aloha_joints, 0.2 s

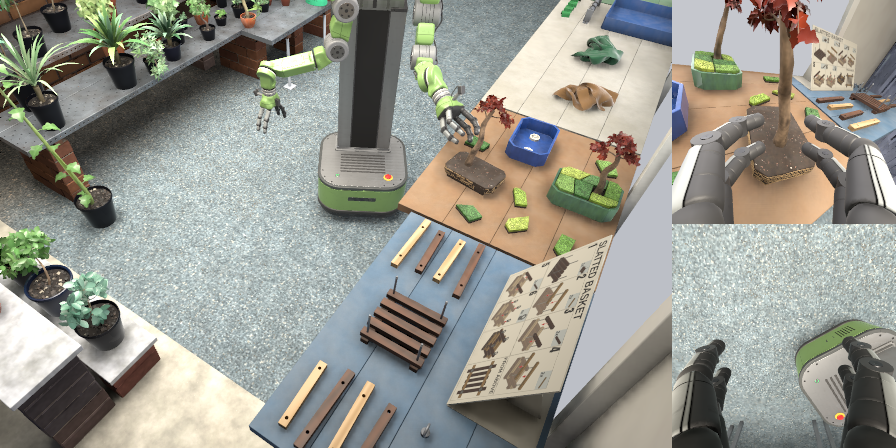R joints 81 -27 24 80 152 93 -78, 120 -439 543, 0 0 -100, -86 51 0, 126, tips 18 -74 147, 18 74 147, -18 74 147, -18 -74 147. L joints -2 -5 34 84 -24 -54 155, 692 286 928, 87 41 -27, 48 -85 24, 44, tips 18 30 146, 18 -30 147, -18 -30 147, -18 30 147. Torso joints 628. Base. Camera 1956 -101 1854, -68 -1 -73, -4 100 2
[-0.039, -0.090, 0.587, 1.459, -0.413, -0.950, 2.709, 0.35, 0.018, 0.030, 0.146, 0.018, -0.030, 0.147, -0.018, -0.030, 0.147, -0.018, 0.030, 0.147, 1.411, -0.467, 0.426, 1.397, 2.661, 1.617, -1.364, 1.00, 0.018, -0.074, 0.147, 0.018, 0.074, 0.147, -0.018, 0.074, 0.147, -0.018, -0.074, 0.147, 0.628, 0.000, 0.000, 0.000]

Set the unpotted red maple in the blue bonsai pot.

[-0.032, -0.070, 0.579, 1.438, -0.415, -0.937, 2.706, 0.30, 0.018, 0.025, 0.146, 0.018, -0.025, 0.147, -0.018, -0.025, 0.147, -0.018, 0.025, 0.147, 1.410, -0.467, 0.426, 1.397, 2.661, 1.617, -1.362, 1.00, 0.018, -0.074, 0.147, 0.018, 0.074, 0.147, -0.018, 0.074, 0.147, -0.018, -0.074, 0.147, 0.628, 0.000, 0.000, 0.000]
